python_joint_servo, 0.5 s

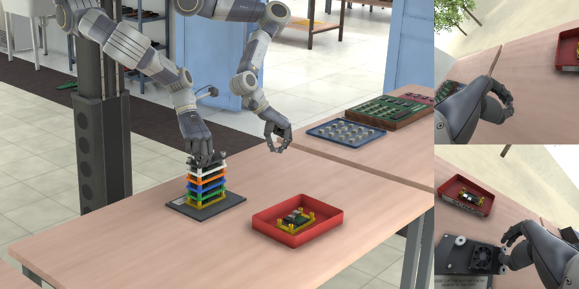R joints 9 82 -126 105 39 -81 133, 409 -50 962, 0 -1 -100, 95 -31 0, 20, tips 15 28 124, 24 64 126, 6 63 125, -10 42 57, -22 41 52. L joints 50 74 -131 102 25 -74 126, 437 268 918, 0 0 -100, -73 -68 0, 9, tips 15 -33 124, 24 -56 126, 7 -57 125, -10 -43 56, -22 -42 51. Torso joints 734. Base. Camera 1613 -1261 1686, -64 68 -37, 72 69 1
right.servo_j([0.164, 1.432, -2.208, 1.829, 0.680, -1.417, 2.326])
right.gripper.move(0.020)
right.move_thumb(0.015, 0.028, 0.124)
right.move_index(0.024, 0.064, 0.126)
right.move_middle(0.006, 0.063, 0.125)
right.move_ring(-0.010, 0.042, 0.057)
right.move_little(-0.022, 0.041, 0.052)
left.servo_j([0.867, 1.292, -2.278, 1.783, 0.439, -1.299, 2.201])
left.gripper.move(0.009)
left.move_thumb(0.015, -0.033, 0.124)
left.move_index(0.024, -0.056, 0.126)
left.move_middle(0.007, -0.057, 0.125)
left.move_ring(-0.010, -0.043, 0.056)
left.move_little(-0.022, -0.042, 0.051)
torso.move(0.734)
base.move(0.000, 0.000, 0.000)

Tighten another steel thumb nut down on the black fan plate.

right.servo_j([0.454, 1.619, -2.417, 1.868, 0.234, -0.452, 1.612])
right.gripper.move(0.022)
right.move_index(0.024, 0.066, 0.126)
right.move_middle(0.007, 0.066, 0.125)
right.move_ring(-0.010, 0.041, 0.065)
right.move_little(-0.021, 0.039, 0.059)
left.servo_j([0.867, 1.288, -2.282, 1.776, 0.435, -1.294, 2.202])
left.gripper.move(0.000)
left.move_thumb(0.015, -0.046, 0.120)
left.move_index(0.022, -0.051, 0.124)
left.move_middle(0.006, -0.050, 0.121)
torso.move(0.736)
